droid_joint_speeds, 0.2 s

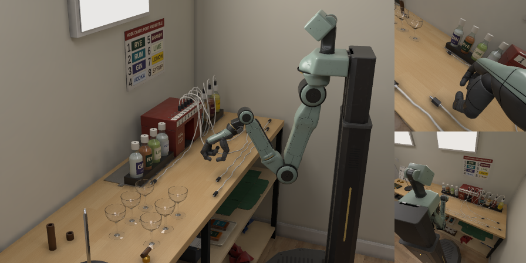R joints -5 7 143 8 -108 14, 504 98 74, 5 22 -97, 100 1 5, 8, tips 22 37 129, 24 76 131, 8 53 89, -13 49 79. Torso joints 516. Base. Camera 155 2368 1125, 17 -91 -37, -98 -19 0

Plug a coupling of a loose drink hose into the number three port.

[0.25, -0.44, 0.02, 0.75, 0.32, 0.15, 0.93, 0.000, 0.000, 0.000, 0.000, 0.000, 0.000, 0.000, 0.000, 0.000, 0.000, 0.000, 0.000, 0.000, 0.000, 0.000, 0.00]
